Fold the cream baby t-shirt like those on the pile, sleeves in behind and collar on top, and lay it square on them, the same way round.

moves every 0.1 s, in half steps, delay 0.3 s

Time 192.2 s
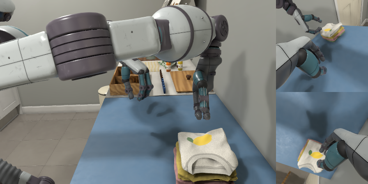C522 R547581404485555418510583554028t521534653i530582654m506582655e474522360 L495586456499599485415507552020t521463653i530422654m506422654e433545587

R509514456493500500500e501502491
R508518462493500500500e499504490
R506518468494500501500e497504493
R505522474496500502500
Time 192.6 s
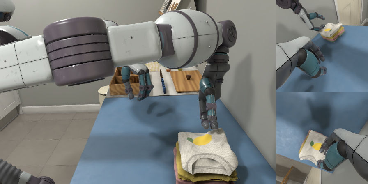C522 R550583394485550415508586550028t521534653i530582654m506582655e473524357 L496586456499599485415507552020t521463653i530422654m506422654e433545587

R505518482497500501500
R500520488
R498520492
R499518494
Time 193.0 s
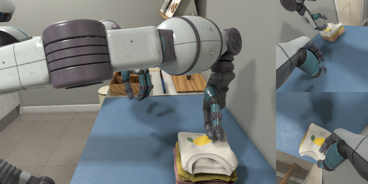C522 R551586387484547413508588547028t521534653i530582654m506582655e473525356 L496586456499599485415507552020t521463653i530422654m506422654e434545587

R498518496
R498516499
R497516501
hold
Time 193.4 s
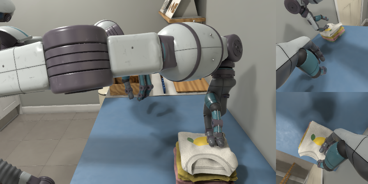C522 R551590386484547413508588546028t521534653i530582654m506582655e473527354 L496586456499599485415507552020t521463653i530422654m506422654e433545587

R498506499m500503500
hold
Rm501505501
hold
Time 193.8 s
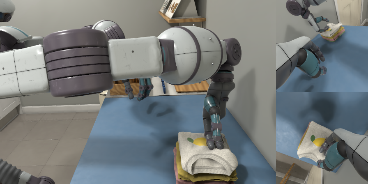C522 R551592386484547413509588547026t521534653i530582654m506579654e473528354 L495586456499599485415507552020t521463653i530422654m506422654e434545587

R498496499m501505501
R498488499m500506502
R498480499
R500476500
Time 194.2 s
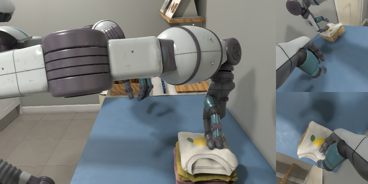C522 R551592386484548413509588547027t521534653i530582654m506580654e473528354 L496586456499599485415507552020t521463653i530422654m506422654e434545587

R500470500
R497466501m500499499e494478501
R496460499503502499500m500497499e493474496
R491456499508504498500e491474485
